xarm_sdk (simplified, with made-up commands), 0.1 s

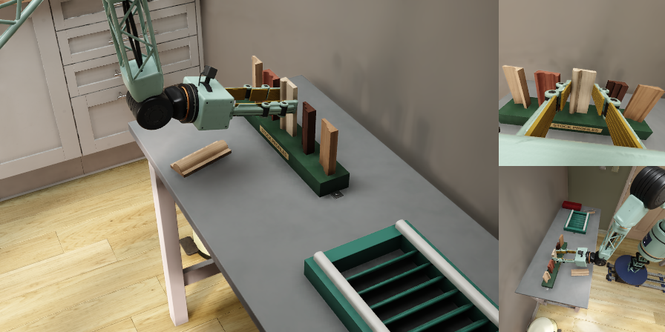R 937 419 138, 97 0 -25, 0 -100 0, 55. Camera 268 -766 968, 35 72 -60, 89 -45 -2
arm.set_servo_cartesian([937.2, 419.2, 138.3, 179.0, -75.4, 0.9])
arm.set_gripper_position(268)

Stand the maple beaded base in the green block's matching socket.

arm.set_servo_cartesian([937.3, 419.1, 130.3, 178.3, -75.1, 1.5])
arm.set_gripper_position(215)
